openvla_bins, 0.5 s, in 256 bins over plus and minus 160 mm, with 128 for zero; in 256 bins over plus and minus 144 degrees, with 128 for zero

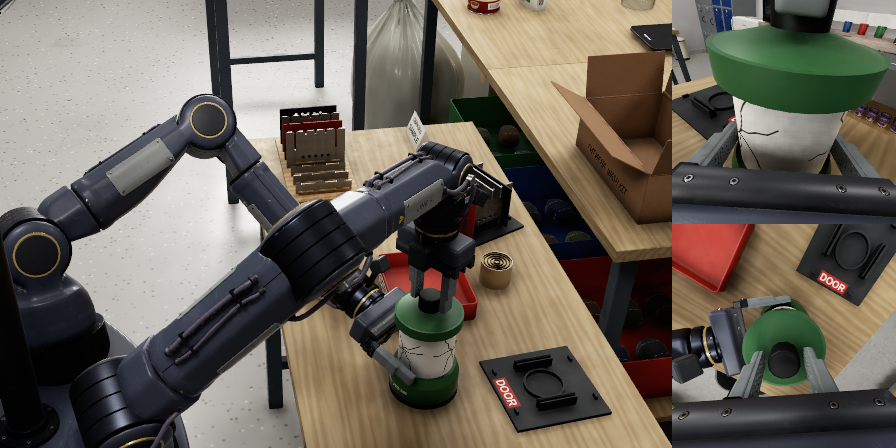R 144 109 1409, -1 82 57, 73 39 -56, 44. L 146 212 1476, 72 61 -34, -66 42 -63, 101. Base. Camera 1920, 1 -82 -57

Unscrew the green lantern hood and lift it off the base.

128 128 129 128 154 146 103 128 128 128 128 128 128 225 128 128 128
